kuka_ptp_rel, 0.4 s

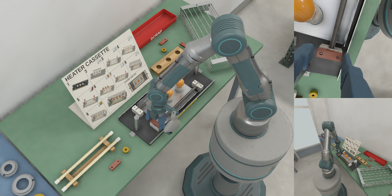R joints -41 22 127 7 35 -55, 319 279 59, -10 0 -99, -99 -2 10, 64. Torso joints 173. Base. Camera -171 858 1347, 41 -41 -82, -72 -69 -2

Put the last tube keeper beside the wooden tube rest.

PTP_REL {A1 0.24, A2 0.91, A3 -0.19, A4 0.10, A5 -0.70, A6 -0.37}
